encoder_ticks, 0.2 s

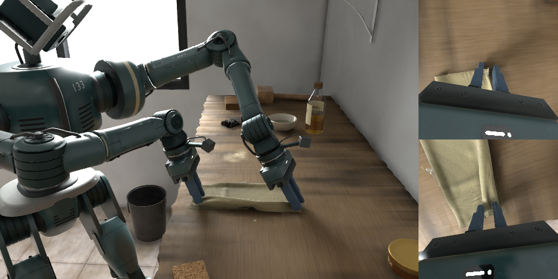R joints 88 -17 -94 82 -109 77 64, 374 219 919, 27 20 -94, 60 -80 0, 21. L joints -58 132 34 96 -106 46 77, 573 368 920, 48 20 -85, 38 -93 0, 21. Torso joints 371. Camera 960 -298 1417, -66 63 -40, 70 72 -2
3048,1860,978,2979,803,2929,2781,21,1388,3554,2436,3144,845,2566,2930,21,371

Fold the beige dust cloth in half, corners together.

3047,1860,977,2978,802,2928,2781,22,1388,3554,2436,3144,845,2566,2930,22,371
